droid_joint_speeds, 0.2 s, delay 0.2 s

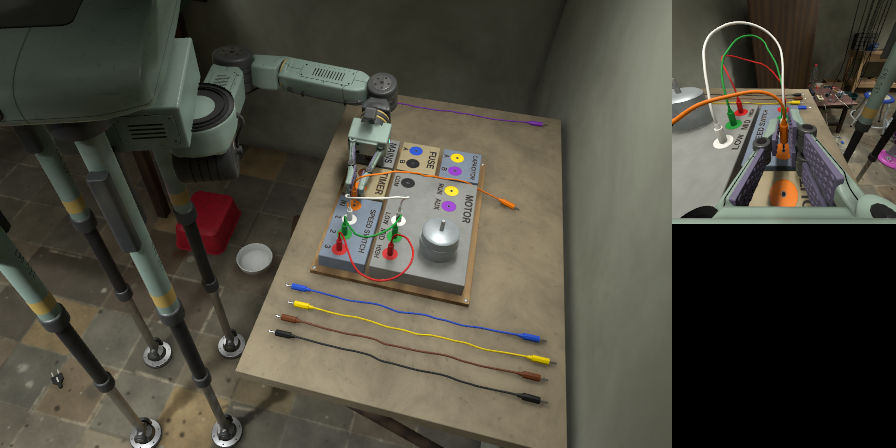R joints -91 81 93 118 22 84 86, 507 0 96, -33 -92 -22, -94 34 1, 11. Torso joints 604. Base. Camera 405 -749 845, 5 65 -76, 100 -8 0

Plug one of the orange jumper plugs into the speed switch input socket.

[0.00, -0.03, 0.03, -0.01, 0.04, 0.00, 0.02, 1.00, 0.000, 0.000, 0.000, 0.00]
